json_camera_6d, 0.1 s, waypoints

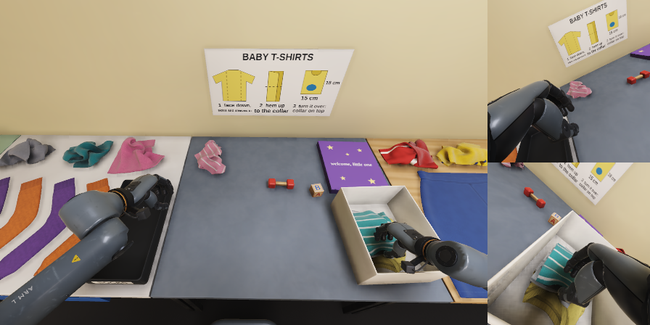R 439 258 654, 1 66 75, -3 -75 66, 30, tips 17 23 123, 26 70 125, 6 70 125, -15 70 121. L -227 104 609, 27 51 82, 0 85 -52, 25, tips 17 -26 124, 25 -67 125, 6 -67 125, -14 -67 121. Base. Head 0 49. Camera 738, 0 -66 -75
{"right": {"position": [0.439, 0.258, 0.654], "rotation": [-1.000, 0.030, -0.011, -0.029, -0.754, 0.656], "gripper": 0.030, "thumb": [0.017, 0.023, 0.123], "index": [0.026, 0.070, 0.125], "middle": [0.006, 0.070, 0.125], "ring": [-0.015, 0.070, 0.121]}, "left": {"position": [-0.227, 0.104, 0.609], "rotation": [0.964, -0.141, -0.226, 0.001, 0.851, -0.525], "gripper": 0.025, "thumb": [0.017, -0.026, 0.124], "index": [0.025, -0.067, 0.125], "middle": [0.006, -0.067, 0.125], "ring": [-0.014, -0.067, 0.121]}, "base": [0.000, 0.000, 0.000], "head": [0.002, 0.850]}

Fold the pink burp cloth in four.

{"right": {"position": [0.439, 0.239, 0.617], "rotation": [-0.999, 0.031, -0.011, -0.030, -0.759, 0.650], "gripper": 0.030, "thumb": [0.017, 0.023, 0.123], "index": [0.026, 0.070, 0.125], "middle": [0.006, 0.072, 0.125], "ring": [-0.015, 0.070, 0.121]}, "left": {"position": [-0.227, 0.105, 0.608], "rotation": [0.963, -0.129, -0.235, -0.013, 0.855, -0.519], "gripper": 0.024, "thumb": [0.017, -0.026, 0.124], "index": [0.025, -0.067, 0.125], "middle": [0.006, -0.067, 0.125], "ring": [-0.014, -0.068, 0.121]}, "base": [0.000, 0.000, 0.000], "head": [-0.012, 0.854]}
